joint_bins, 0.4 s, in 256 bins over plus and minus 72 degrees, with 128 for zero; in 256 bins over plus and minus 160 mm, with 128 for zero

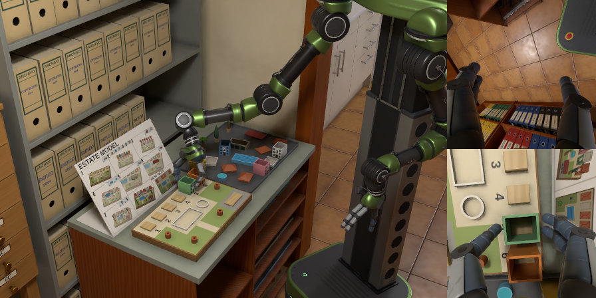R joints 21 31 53 40 -102 34, 654 -323 860, 35 17 -92, 49 -87 3, 67, tips 0 -42 145, 12 42 147, -12 42 146. L joints -3 -41 125 0 -99 3, 236 215 828, 43 0 -90, -90 1 -43, 126, tips 0 75 145, 12 -74 147, -12 -74 147. Torso joints 697. Base. Camera 1456 1282 2095, -44 -73 -52, -86 52 0

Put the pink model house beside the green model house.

129 109 168 117 118 105 136 128 128 128 128 128 128 128 128 128 128 128 128 128 128 128 255 128 128 128 128 128 128 128 128 128 128 128 128 128
